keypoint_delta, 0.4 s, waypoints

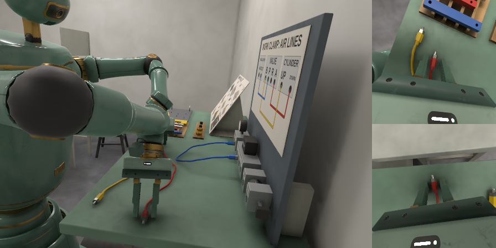R -69 352 436, 2 87 -49, -100 1 -3, 30. L -81 352 867, -1 87 50, 100 0 3, 30. Base. Camera 368, 2 30 95, 100 -7 0

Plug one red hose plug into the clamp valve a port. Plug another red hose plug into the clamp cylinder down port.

R500500500470499498529499500 L498500500473499500532499501 B500500500
